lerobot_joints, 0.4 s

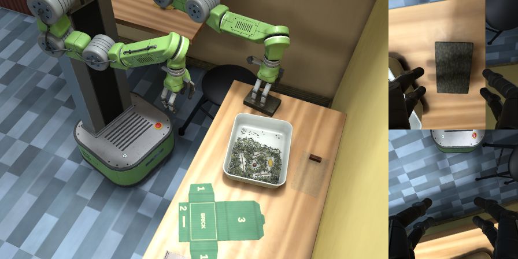R joints -20 -12 86 44 109 161 38, 481 -53 866, 0 0 -100, 0 100 0, 69, tips 18 -43 147, 18 42 147, -18 42 147, -18 -43 147. L joints 0 52 28 19 137 123 55, 695 196 854, 0 0 -100, -13 99 0, 97, tips 18 57 147, 18 -57 147, -18 -57 147, -18 57 147. Torso joints 601. Base. Camera 1116 -713 1907, -39 46 -80, 77 64 0
{"right_j1.pos": -19.9, "right_j2.pos": -12.2, "right_j3.pos": 85.7, "right_j4.pos": 44.1, "right_j5.pos": 108.5, "right_j6.pos": 161.0, "right_j7.pos": 38.5, "right_grip.pos": 55, "right_thumb_x.pos": 18.4, "right_thumb_y.pos": -42.8, "right_thumb_z.pos": 146.9, "right_index_x.pos": 18.4, "right_index_y.pos": 42.5, "right_index_z.pos": 146.8, "right_middle_x.pos": -18.4, "right_middle_y.pos": 42.5, "right_middle_z.pos": 146.8, "right_ring_x.pos": -18.4, "right_ring_y.pos": -42.5, "right_ring_z.pos": 146.8, "left_j1.pos": -0.2, "left_j2.pos": 52.5, "left_j3.pos": 28.3, "left_j4.pos": 18.5, "left_j5.pos": 137.3, "left_j6.pos": 122.9, "left_j7.pos": 55.0, "left_grip.pos": 77, "left_thumb_x.pos": 18.4, "left_thumb_y.pos": 56.5, "left_thumb_z.pos": 146.5, "left_index_x.pos": 18.4, "left_index_y.pos": -57.0, "left_index_z.pos": 146.6, "left_middle_x.pos": -18.4, "left_middle_y.pos": -57.0, "left_middle_z.pos": 146.6, "left_ring_x.pos": -18.4, "left_ring_y.pos": 57.0, "left_ring_z.pos": 146.6, "t1.pos": 601.3, "forward.pos": 0.0, "left.pos": 0.0, "turn_left.pos": 0.0}

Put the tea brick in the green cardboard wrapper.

{"right_j1.pos": -19.9, "right_j2.pos": -12.2, "right_j3.pos": 85.6, "right_j4.pos": 44.2, "right_j5.pos": 108.5, "right_j6.pos": 160.9, "right_j7.pos": 38.5, "right_grip.pos": 55, "right_thumb_x.pos": 18.4, "right_thumb_y.pos": -42.6, "right_thumb_z.pos": 146.9, "right_index_x.pos": 18.4, "right_index_y.pos": 42.8, "right_index_z.pos": 146.8, "right_middle_x.pos": -18.4, "right_middle_y.pos": 42.8, "right_middle_z.pos": 146.8, "right_ring_x.pos": -18.4, "right_ring_y.pos": -42.9, "right_ring_z.pos": 146.8, "left_j1.pos": -0.1, "left_j2.pos": 50.5, "left_j3.pos": 29.1, "left_j4.pos": 19.6, "left_j5.pos": 137.5, "left_j6.pos": 122.6, "left_j7.pos": 55.2, "left_grip.pos": 78, "left_thumb_x.pos": 18.4, "left_thumb_y.pos": 56.9, "left_thumb_z.pos": 147.2, "left_index_x.pos": 18.4, "left_index_y.pos": -57.3, "left_index_z.pos": 146.6, "left_middle_x.pos": -18.4, "left_middle_y.pos": -57.3, "left_middle_z.pos": 146.6, "left_ring_x.pos": -18.4, "left_ring_y.pos": 57.3, "left_ring_z.pos": 146.6, "t1.pos": 601.3, "forward.pos": 0.0, "left.pos": 0.0, "turn_left.pos": 0.0}
